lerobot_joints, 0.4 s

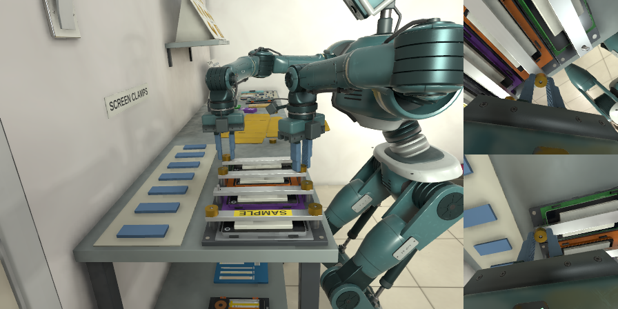R joints 97 -5 -97 62 -80 86 164, 491 85 54, -1 0 -100, -99 12 1, 23. L joints 113 59 -110 137 -82 81 -163, 308 202 55, 0 -1 -100, -85 -52 1, 23. Torso joints 293. Base. Camera 487 897 343, -1 -94 -34, -100 4 -7
{"right_j1.pos": 96.9, "right_j2.pos": -5.3, "right_j3.pos": -97.4, "right_j4.pos": 61.9, "right_j5.pos": -79.9, "right_j6.pos": 86.5, "right_j7.pos": 163.5, "right_grip.pos": 21, "left_j1.pos": 113.0, "left_j2.pos": 59.3, "left_j3.pos": -110.4, "left_j4.pos": 137.1, "left_j5.pos": -82.1, "left_j6.pos": 80.9, "left_j7.pos": -163.3, "left_grip.pos": 21, "t1.pos": 293.1, "forward.pos": 0.0, "left.pos": 0.0, "turn_left.pos": 0.0}

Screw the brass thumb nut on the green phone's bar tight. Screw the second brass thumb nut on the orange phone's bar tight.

{"right_j1.pos": 95.6, "right_j2.pos": -5.3, "right_j3.pos": -95.6, "right_j4.pos": 61.8, "right_j5.pos": -82.1, "right_j6.pos": 87.7, "right_j7.pos": 109.0, "right_grip.pos": 30, "left_j1.pos": 113.7, "left_j2.pos": 59.0, "left_j3.pos": -111.6, "left_j4.pos": 136.9, "left_j5.pos": -81.9, "left_j6.pos": 80.4, "left_j7.pos": -108.6, "left_grip.pos": 35, "t1.pos": 294.5, "forward.pos": 0.0, "left.pos": 0.1, "turn_left.pos": 0.0}
